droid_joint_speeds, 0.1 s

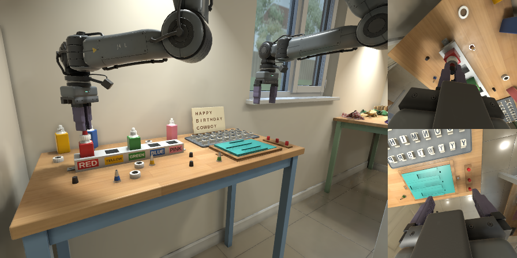R joints -38 -1 2 131 -2 -94 0, 219 -250 205, 0 0 -100, 0 -100 0, 94. L joints -3 -3 43 96 -31 -91 33, 331 456 136, 0 0 -100, 71 -71 0, 15. Torso joints 717. Base. Camera -357 476 269, 83 -51 -22, -52 -85 2

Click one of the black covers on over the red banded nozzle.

[0.00, 0.00, 0.00, 0.00, 0.00, 0.00, 0.00, 0.00, 0.00, 0.00, 0.00, 0.00, 0.00, 0.00, 0.00, 0.67, 0.000, 0.000, 0.000, 0.00]
